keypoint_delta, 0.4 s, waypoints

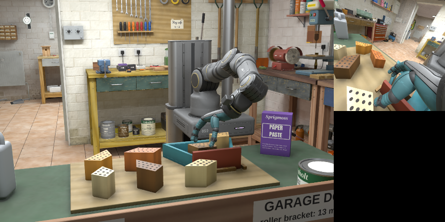R 104 317 1021, -37 89 -27, -58 1 82, 68, tips 13 -1 104, 18 79 106, 3 80 105. Base. Camera 1286, 0 21 98, 100 1 0

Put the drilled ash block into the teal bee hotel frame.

R494520467520485473481485450t500500500i500500500m500501500 B500500500
